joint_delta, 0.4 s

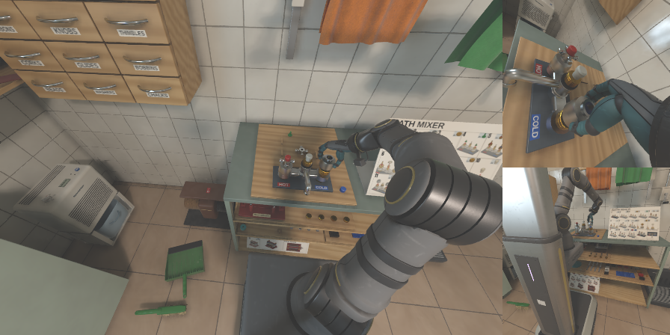R joints 35 18 13 101 38 55 -91, 489 -76 896, 0 0 -100, 68 73 0, 45, tips 13 11 105, 17 69 105, 3 69 105. Torso joints 438. Base. Camera 16 165 1405, 63 6 -77, 9 -100 0

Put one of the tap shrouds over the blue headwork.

R502507500503503494491485t500517497i500488498m500495499 B500500500
